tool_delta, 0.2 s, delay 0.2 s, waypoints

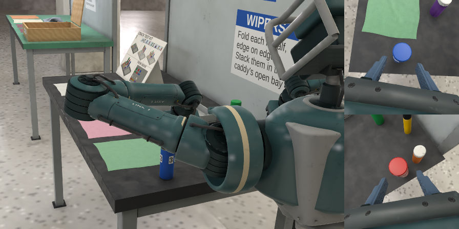R 383 493 1250, -4 86 50, 100 0 9, 68. L 28 494 1109, -15 86 48, 96 1 29, 68. Base. Camera 1500, 2 35 94, 100 -5 0

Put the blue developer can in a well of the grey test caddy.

R501499544500499500500 L500501543500500500500
